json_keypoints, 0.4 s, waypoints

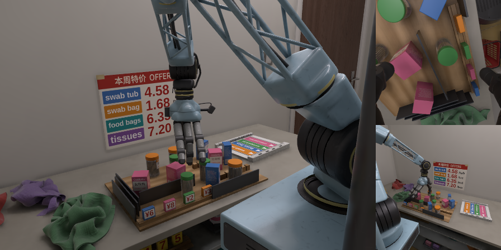R 533 41 161, -6 7 -100, -88 47 8, 128, tips 0 -78 176, 30 124 157, 0 73 178, -30 124 157. Camera -156 552 499, 76 -58 -28, -61 -79 -4
{"arm": {"points": [539.6, 32.5, 280.6, 597.5, 6.2, 154.9, 467.9, 75.7, 167.3], "thumb": [0.0, -77.7, 176.1], "index": [30.3, 124.0, 157.3], "middle": [0.0, 73.1, 178.2], "ring": [-30.3, 124.0, 157.3]}}

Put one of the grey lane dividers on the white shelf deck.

{"arm": {"points": [503.5, -71.7, 277.0, 531.7, -106.1, 149.6, 462.8, -5.4, 166.8], "thumb": [0.0, -67.3, 176.5], "index": [30.3, 124.3, 157.0], "middle": [0.0, 56.7, 178.4], "ring": [-30.3, 124.3, 157.0]}}
